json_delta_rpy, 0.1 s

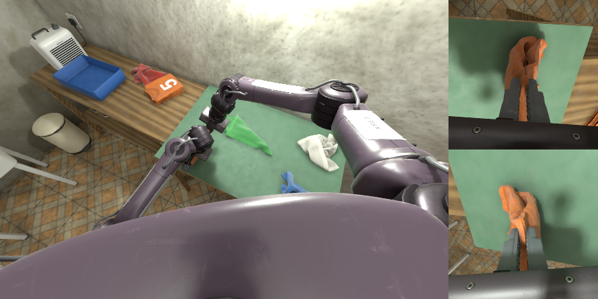R 557 -14 157, 13 33 -94, -55 -76 -34, 8. L 456 61 157, 27 23 -93, 55 76 35, 8. Base. Head -10 62. Camera 120 -11 794, 46 -8 -88, -17 -99 0

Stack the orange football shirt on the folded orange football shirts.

{"right": {"position": {"x": 0.0, "y": -0.1, "z": 9.9}}, "left": {"position": {"x": 0.0, "y": -0.1, "z": 10.0}, "grip": 0.05}}
